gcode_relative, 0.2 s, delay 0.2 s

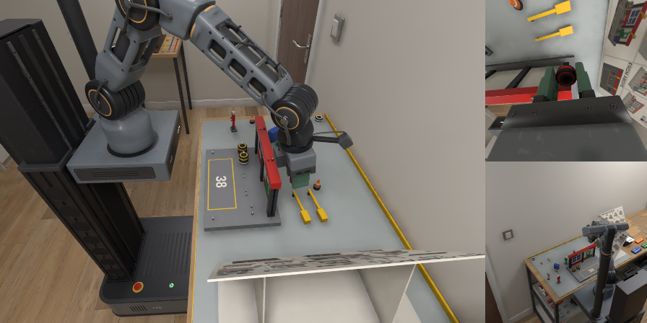R 529 -250 184, 18 1 -98, 10 -100 1, 32. Base. Camera 375 -661 609, 4 74 -67, 100 -5 1

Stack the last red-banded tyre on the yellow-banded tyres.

G91 G1 X-33.0 Y46.0 Z3.8 A0.0 B0.1 C-0.9 S0.0
